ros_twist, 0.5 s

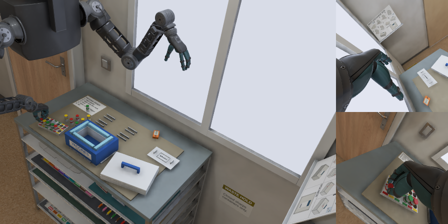R -42 -85 63, -3 1 -100, -23 97 2, 12, tips 15 33 124, 23 61 125, 6 60 125, -10 43 56. L 546 342 525, 0 0 -100, -100 0 0, 96, tips 15 12 123, 21 -106 124, 4 -106 125, -13 -107 122. Base. Camera 1332 -798 1270, -45 66 -60, 77 63 11

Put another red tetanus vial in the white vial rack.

right_twist: {linear: {x: 0.000, y: 0.000, z: 0.029}, angular: {x: 0.00, y: 0.00, z: 0.00}}
right_gripper: {position: 0.021}
right_thumb: {thumb_x: -0.002, thumb_y: -0.032, thumb_z: 0.006}
right_index: {index_x: 0.003, index_y: 0.022, index_z: 0.003}
right_middle: {middle_x: 0.000, middle_y: 0.021, middle_z: 0.004}
right_ring: {ring_x: 0.000, ring_y: 0.000, ring_z: 0.000}
left_twist: {linear: {x: 0.000, y: 0.000, z: 0.000}, angular: {x: 0.00, y: 0.00, z: 0.00}}
left_gripper: {position: 0.096}
left_thumb: {thumb_x: 0.000, thumb_y: 0.000, thumb_z: 0.000}
left_index: {index_x: 0.000, index_y: 0.000, index_z: 0.000}
left_middle: {middle_x: 0.000, middle_y: 0.000, middle_z: 0.000}
left_ring: {ring_x: 0.000, ring_y: 0.000, ring_z: 0.000}
cmd_vel: {linear: {x: 0.000, y: 0.000}, angular: {z: 0.000}}
